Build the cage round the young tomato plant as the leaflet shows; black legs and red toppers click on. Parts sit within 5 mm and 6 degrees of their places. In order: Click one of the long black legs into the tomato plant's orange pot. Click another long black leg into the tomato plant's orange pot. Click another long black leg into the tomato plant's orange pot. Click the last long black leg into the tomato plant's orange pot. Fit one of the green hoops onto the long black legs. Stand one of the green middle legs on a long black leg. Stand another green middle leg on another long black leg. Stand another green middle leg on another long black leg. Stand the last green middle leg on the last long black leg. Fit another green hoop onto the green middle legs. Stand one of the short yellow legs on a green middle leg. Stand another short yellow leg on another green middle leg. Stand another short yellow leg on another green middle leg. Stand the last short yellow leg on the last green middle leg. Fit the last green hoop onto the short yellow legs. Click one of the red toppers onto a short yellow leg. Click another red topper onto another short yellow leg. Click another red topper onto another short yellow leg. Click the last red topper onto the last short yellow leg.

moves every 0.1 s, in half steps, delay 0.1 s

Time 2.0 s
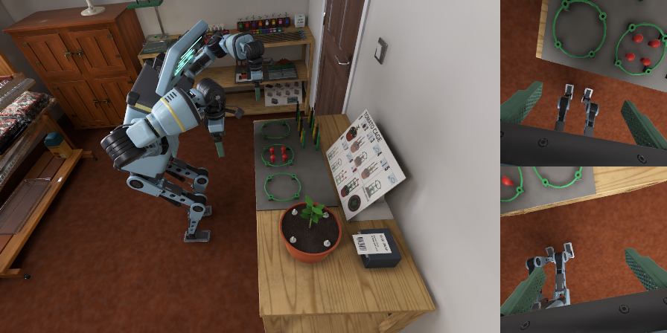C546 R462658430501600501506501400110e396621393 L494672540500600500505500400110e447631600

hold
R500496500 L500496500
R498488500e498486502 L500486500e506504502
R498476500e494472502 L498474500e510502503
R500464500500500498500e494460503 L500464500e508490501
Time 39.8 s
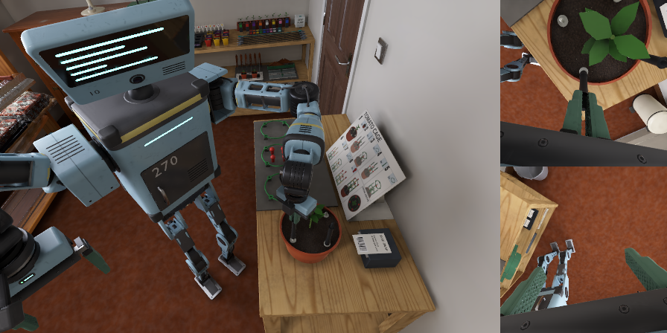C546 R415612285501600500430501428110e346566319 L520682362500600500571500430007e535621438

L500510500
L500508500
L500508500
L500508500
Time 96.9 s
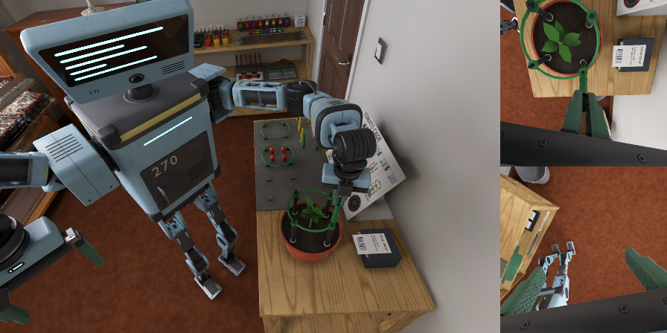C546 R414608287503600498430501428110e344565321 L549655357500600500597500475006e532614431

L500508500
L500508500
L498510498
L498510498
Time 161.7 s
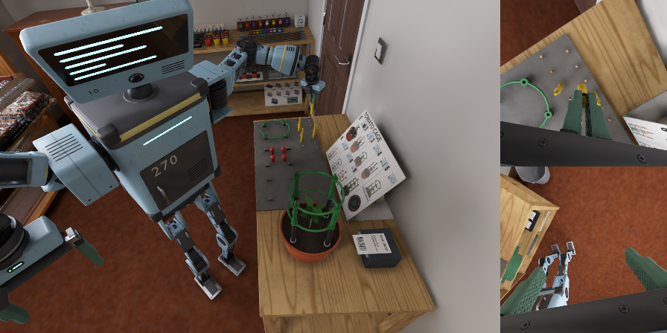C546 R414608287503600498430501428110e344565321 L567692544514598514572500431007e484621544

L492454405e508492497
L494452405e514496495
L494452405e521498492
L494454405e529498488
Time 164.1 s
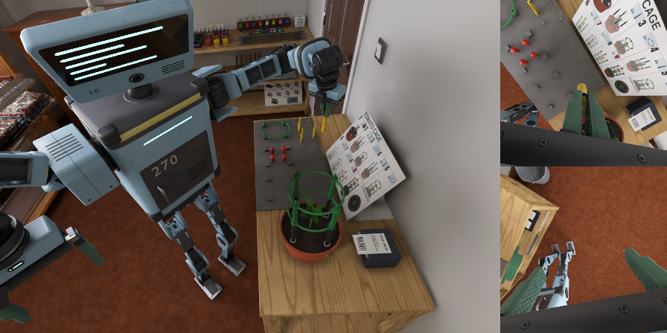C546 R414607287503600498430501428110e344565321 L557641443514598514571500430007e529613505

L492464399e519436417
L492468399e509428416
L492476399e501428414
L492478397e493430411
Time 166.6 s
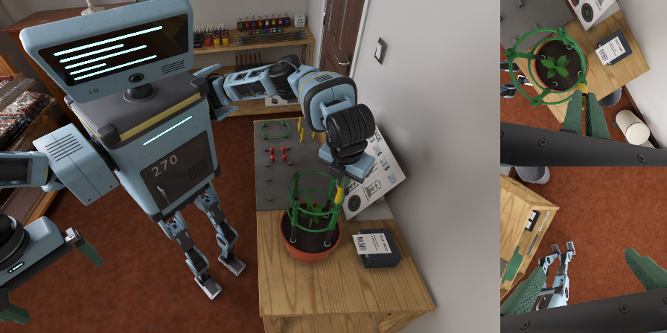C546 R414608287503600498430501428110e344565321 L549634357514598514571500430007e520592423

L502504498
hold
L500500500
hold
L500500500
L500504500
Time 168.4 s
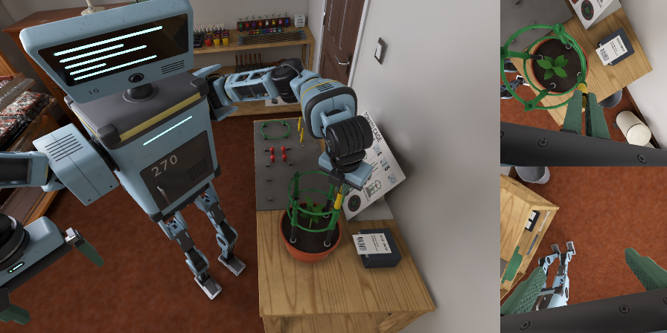C546 R414608287503600498430501428110e344565321 L549641357514598514572500430007e522595424

L500508500
L500508500
L500508500
hold
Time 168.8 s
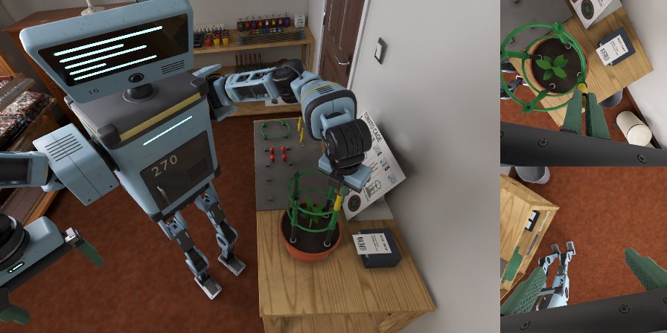C546 R414608287503600498430501428110e344565321 L549643357514598514571500430007e523595424

hold
L500502500500500500515
hold
hold
hold
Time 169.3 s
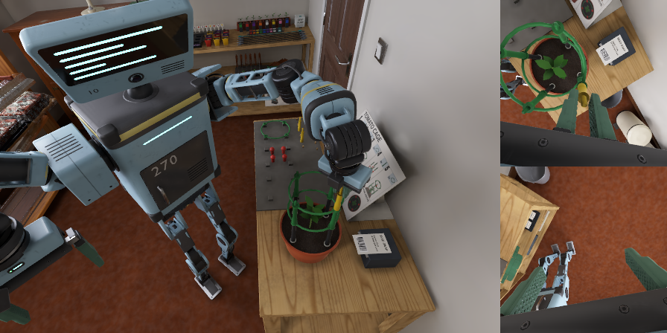C546 R414608287503600498430501428110e344565321 L549643357514598514571500430022e523595424

hold
L500498500
L500490500
L500470500
L501450510
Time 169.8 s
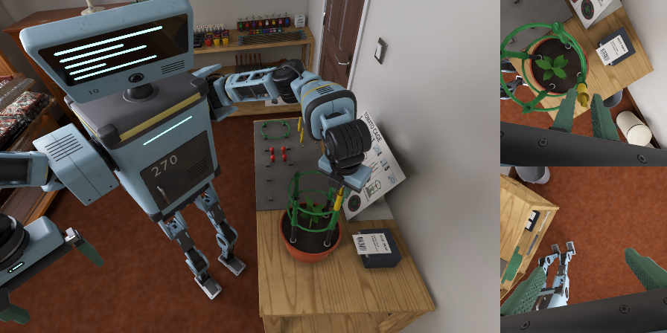C546 R414608287503600498430501428110e344565321 L549642357514598514571500430022e523595424

L502436530
L505448559
L509484585498500502500e533476593
L512522601498500504504
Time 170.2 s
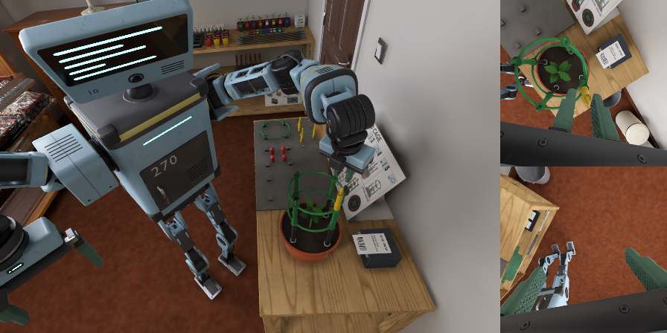C546 R414608287503600498430501428110e344565321 L550630366515598514571499430022e526588436

L512540603
L510546599498500502500
L508546597498500504500
L506548597
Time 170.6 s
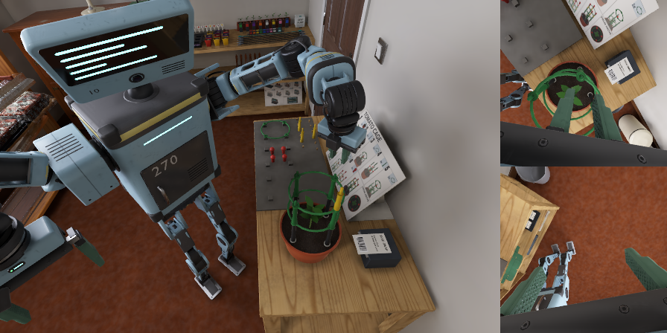C546 R414608287503600498431501428110e344565321 L553638386513598512571499430026e532591455

L508548599498500504500
L510548599
L510548597498500502500e494534596
L508548597498500504500
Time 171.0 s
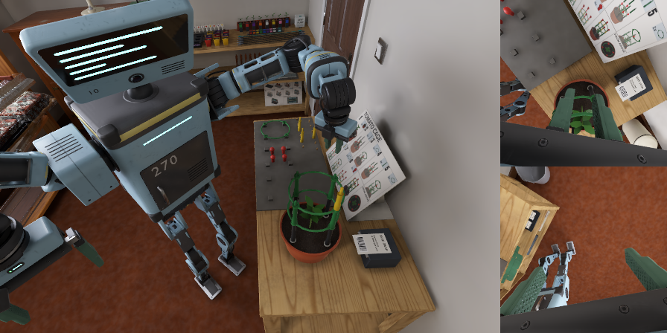C546 R414608287503600498430501428110e344565321 L555648407511599510571499430026e535599477

L508548597
L510548597498498504500
L510548597
L508548599498500504500
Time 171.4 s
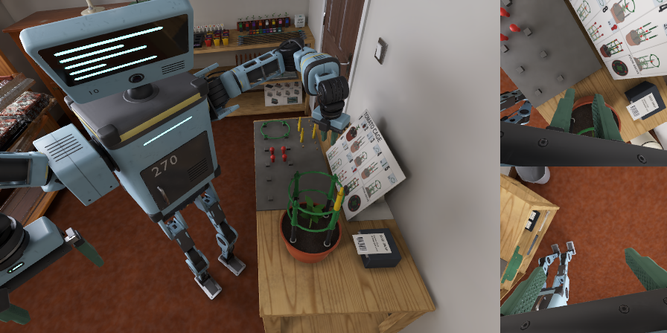C546 R414608287503600498430501428110e344565321 L558659428509599508572500430026e531608498

L508548597
L510548597498500502500
L508548597498500504500
L508548599498500504500
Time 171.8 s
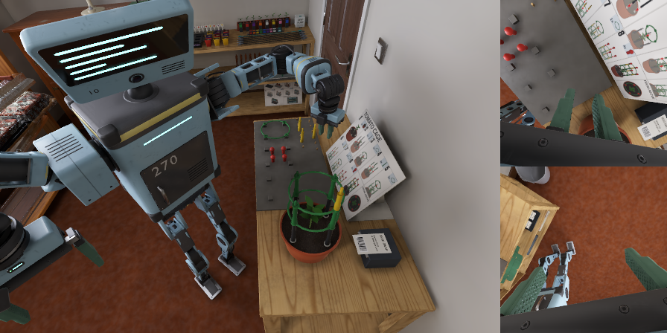C546 R414608287503600498430501428110e344565321 L560669450507600506572500430026e523620516

L510548597498500502500
L510548597498500502500e444544550
L510548597498500502500e448548542
L510548597498500502500
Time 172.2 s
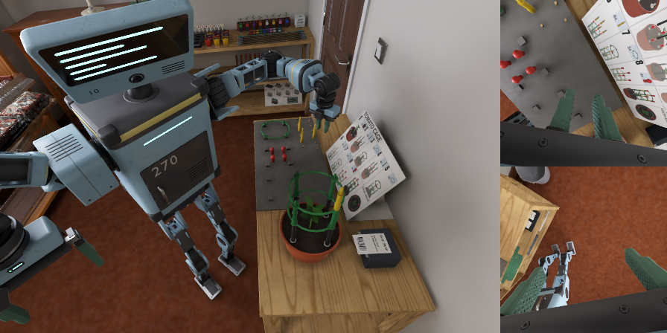C546 R414608287503600498430501428110e344565321 L563680471504600504572500430026e511630528

L510544595498500502500
L508550599500500504500
L510548597498500502500e460522521
L508546597498500502500e467520515
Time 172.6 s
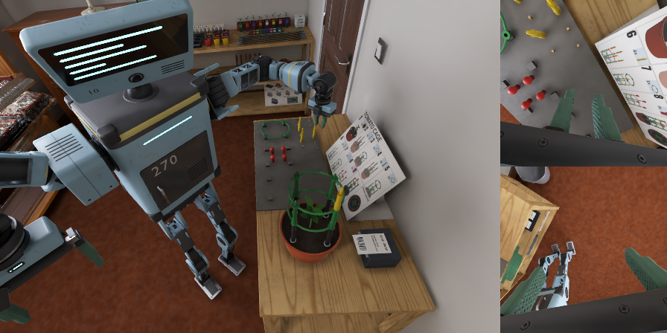C546 R414608287503600498430501428110e344565321 L565690493502600503572500430026e500637535

L508548597498500502500e471518512
L510548597
L511548591
L507548581500500500500
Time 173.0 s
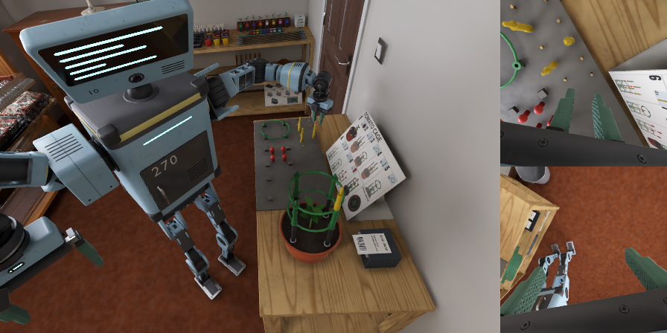C546 R414608287503600498430501428110e344565321 L568701514501600501571500430026e494640538

L505546567e500510498
L504540546498500500500
L504536526
L503524512
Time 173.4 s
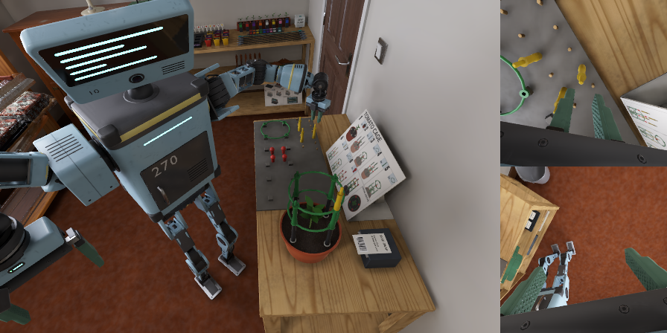C546 R414608287503600498430501428110e344565321 L570712530500600499571500430026e494642537

L500512504
L500502500
hold
hold
hold
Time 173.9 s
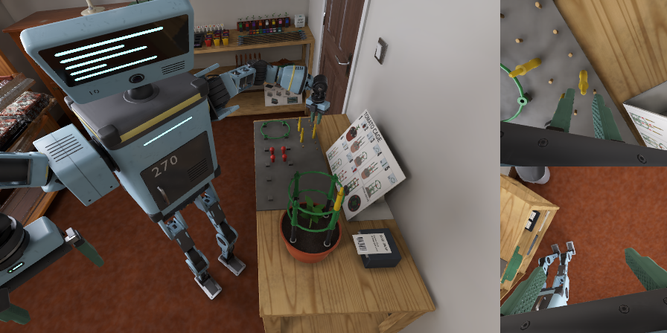C546 R414608287503600498430501428110e344565321 L570714530500600500571499430026e494642537

hold
L498498502
L496494504
hold
L500498500
hold
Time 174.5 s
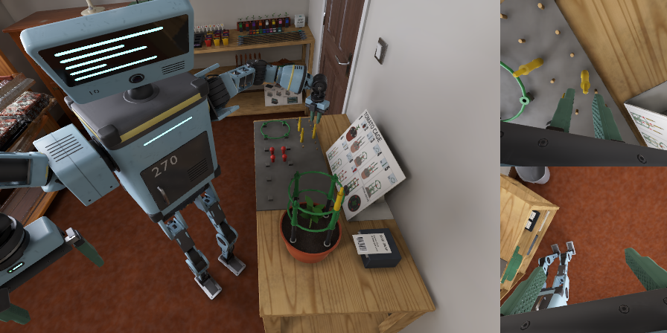C546 R414608287503600498430501428110e344565321 L569713531500600500571499430026e494642538

hold
L500502500
L502512500
L504524498
L504532498e511508493
L502534500e511512493
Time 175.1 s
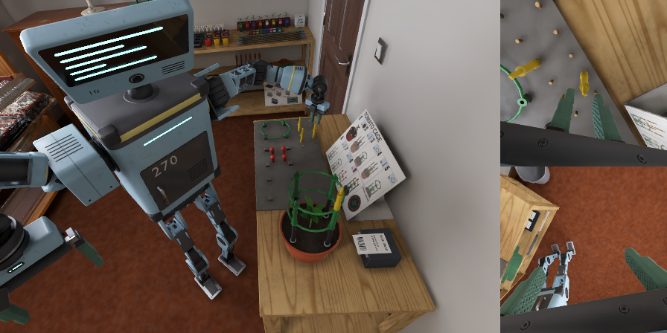C546 R414608287503600498430501428110e344565321 L570716531500600500571499430026e495642537

L502530500
L500522500
L500514500
L498510500
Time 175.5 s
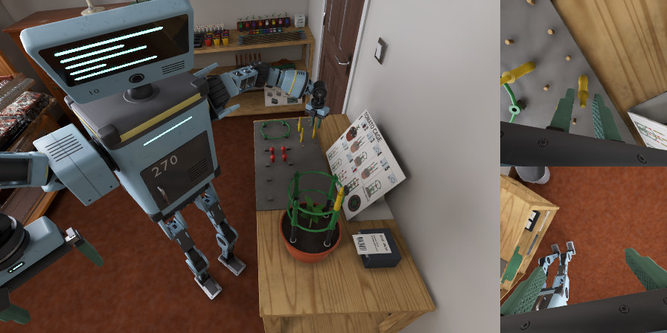C546 R414608287503600498430501428110e344565321 L570722531500600500571499430026e497643536

hold
hold
L502500500500500500474
hold
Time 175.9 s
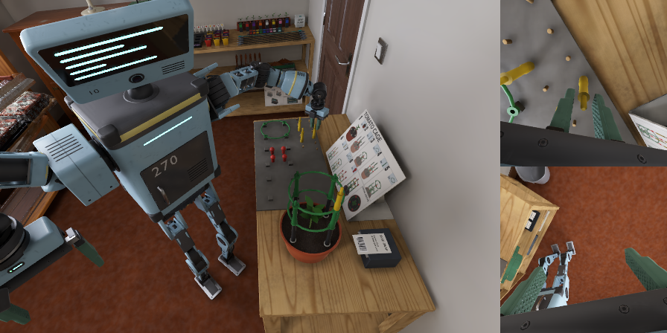C546 R414608287503600498430501428110e344565321 L570724531500600500571499430026e497643535

L500500500
hold
L500496500
L500478500
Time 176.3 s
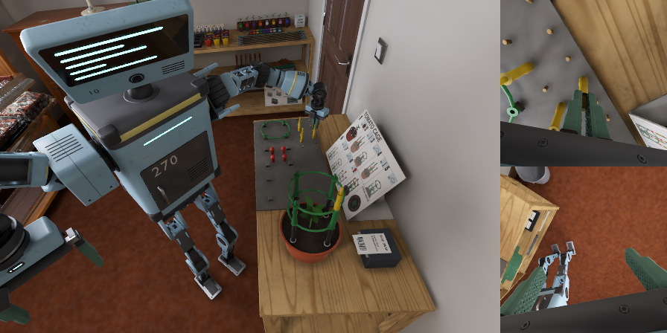C546 R414608287503600498430501428110e344565321 L570724531500600500571500430007e497643535

L498458498
L493438481e483492513
L489424461e479494512
L485424441e481494510
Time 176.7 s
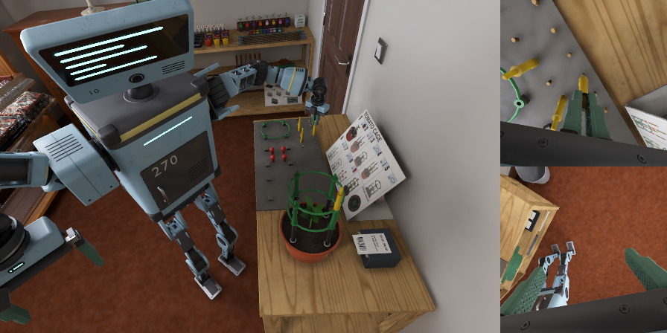C546 R414607287503600498430501428110e344565321 L569713528501600499571499430007e493641538

L480432428e492496505
L479436418e500494502
L477440416e506494498
L477442414e512492497
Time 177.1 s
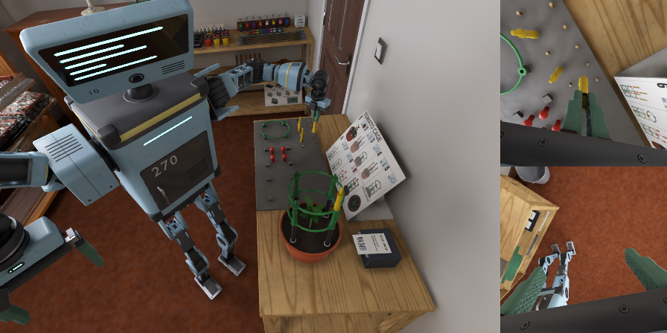C546 R414608287503600498430501428110e344565321 L565700514501600500571500430007e492641539

L477442414e519492493
L479440414e525490490
L477442414500500502500e531486486
L477442414e538482483
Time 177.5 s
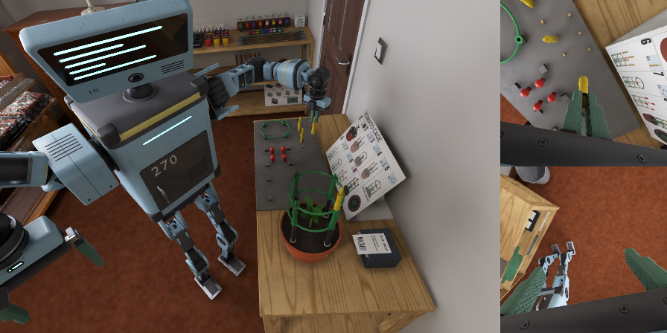C546 R414608287503600498431501428110e344565321 L560687496501600500571499430007e495639538

L477442414e540482479
L477442416
L477442416
L479438414
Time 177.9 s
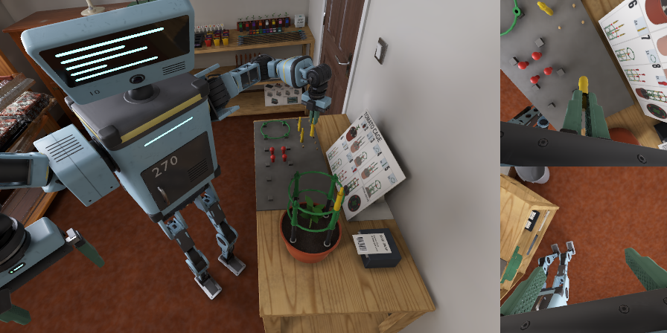C546 R414608287503600498430501428110e344565320 L554674477500600500571500430007e503635533

L477442416
L479442414
L479442414
L477442414
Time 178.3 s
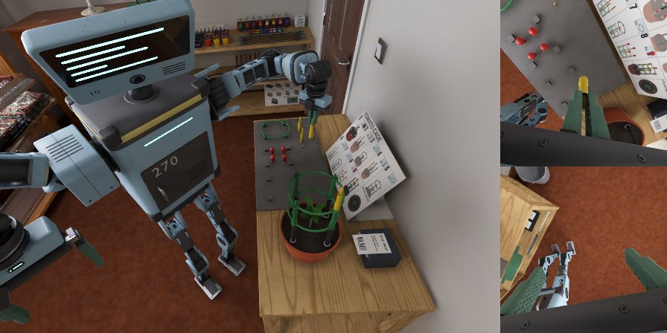C546 R414608287503600498430501428110e344565321 L549661458500600500572500430007e515626525

L477442416e545442441
L477442414
L477444412
L477452412
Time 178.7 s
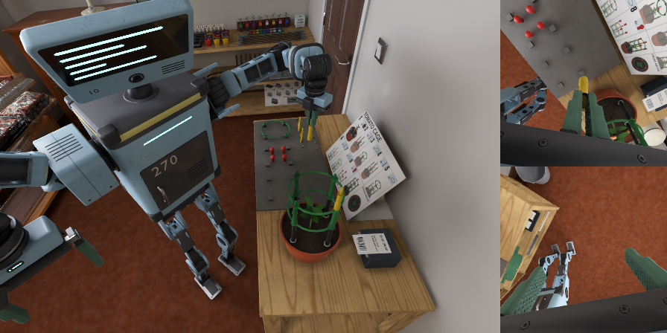C546 R414607287504600498431501428110e343564321 L543647440500600500572499430007e525614512

L477450410500498500500
L475454408e523440420
L474460406
L474462406
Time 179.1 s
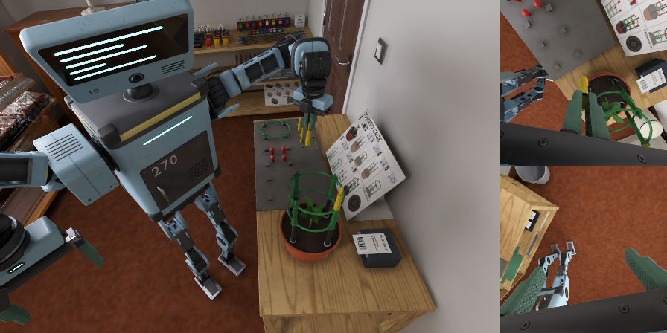C546 R414608287503600498430501428110e344565321 L537636417500600501572500431007e532598490

L474466404
L474476400
L474484400e496464405
L474490400e490466405
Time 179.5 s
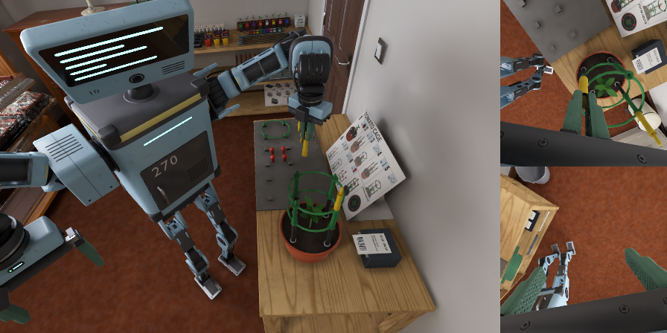C546 R414608287503600498430501428110e344565321 L530630396500600501572501431007e532590469

L472496397
L474506402
L475504408
L480510422
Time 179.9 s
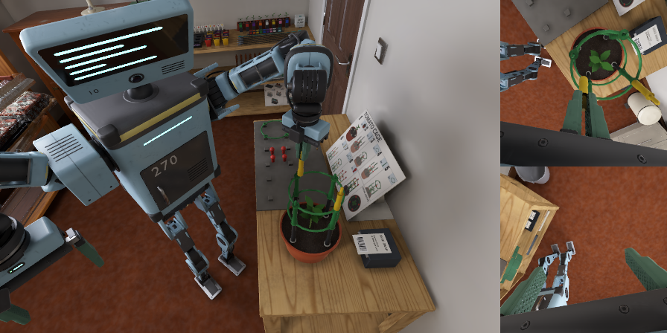C546 R414608287503600498430501428110e344565321 L525629377500600501572501431007e530587453

L483516438
L489522461
L496524480
L498516494
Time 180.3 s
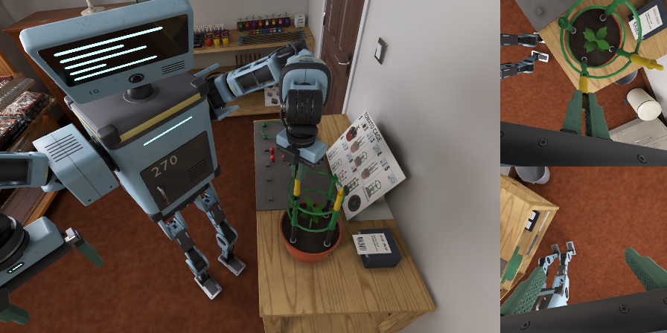C546 R414608287503600498430501428110e344565321 L521633363500600500572500431007e527588439

hold
hold
hold
hold
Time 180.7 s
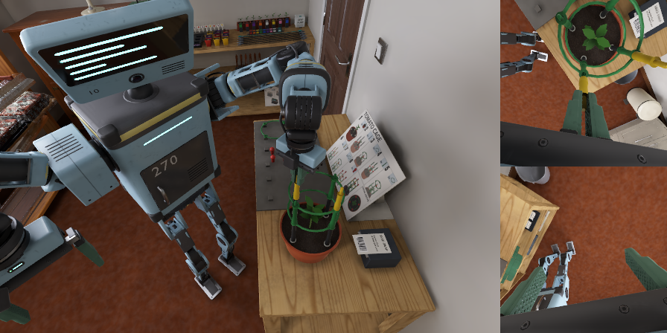C546 R414608287503600498430501428110e344565321 L520635362500600500572500431007e527589439

hold
L502502500
L504504498
L504504496
L502502498
hold
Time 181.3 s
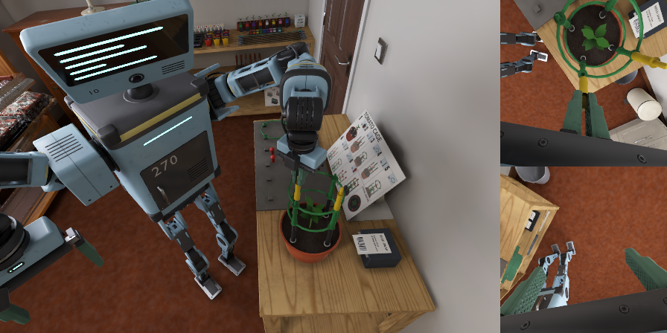C546 R414608287503600498430501428110e344565321 L521635362500600500572500431007e527589438

hold
hold
L498504500
L498506502
L498508502
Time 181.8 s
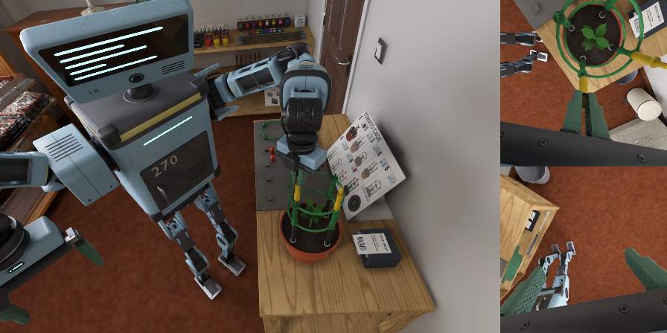C546 R414608287503600498430501428110e344565321 L521636362500600500572500431007e527589438

L498508502
L498508502
L498506502
L498508500
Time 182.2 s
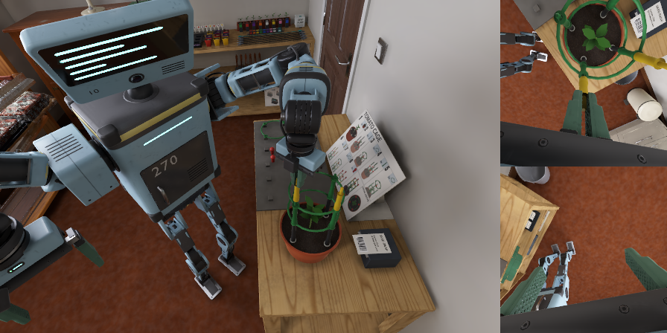C546 R414608287503600498430501428110e344565321 L521637362500600500572500431007e528590439

L500510500
L500510500
L500510500
L500510500
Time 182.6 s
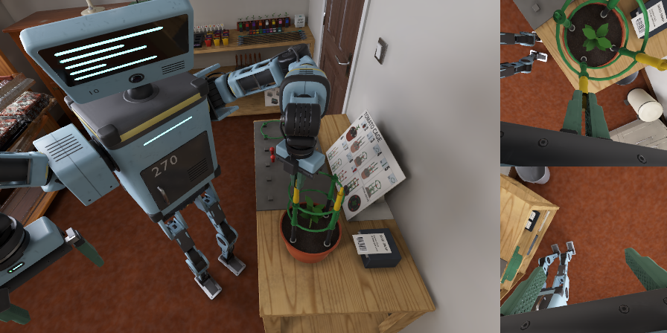C546 R414608287503600498430501428110e344565321 L520639362500600500572500431007e528591439

L500510500
L500508500
L500508500
L500510500
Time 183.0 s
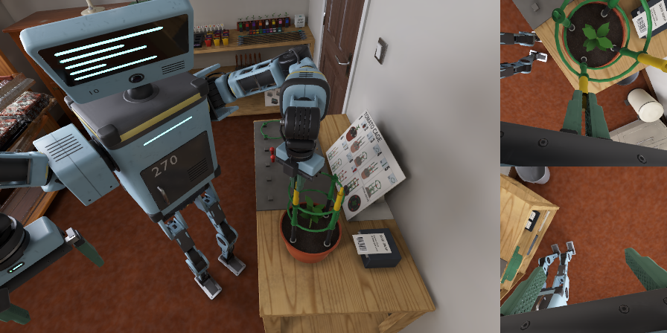C546 R414608287503600498430501428110e344565321 L520641362500600500572500431007e529592439

L500510500
L500510500e498496500
L500508500
hold
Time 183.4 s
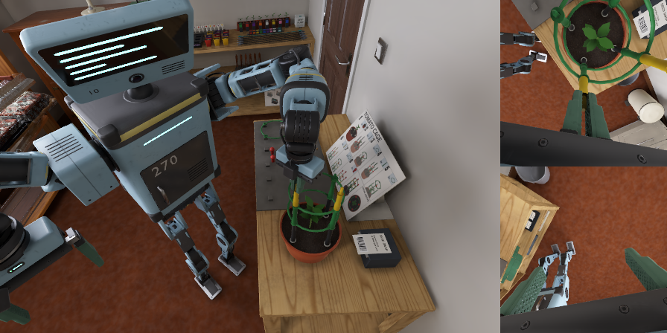C546 R414608287503600498430501428110e344565321 L521644362500600500572500431007e529592439

L500502500
hold
hold
L500502500500500500515
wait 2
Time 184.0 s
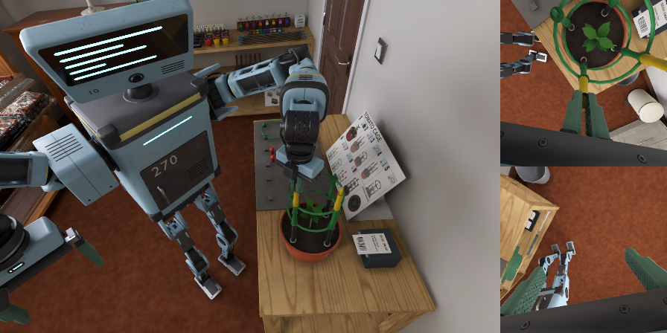C546 R414608287503600498430501428110e344565321 L520644362500600500572500431012e529592439

hold
hold
L500498500
L500494500
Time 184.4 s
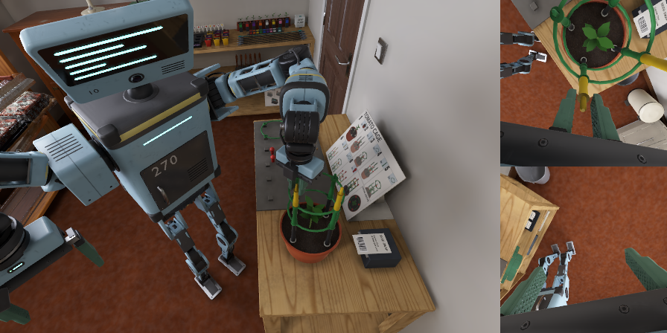C546 R414608287503600498430501428110e344565321 L520644362500600500572500431022e529592439

L500476500
L500454504
L502438524
L506440551
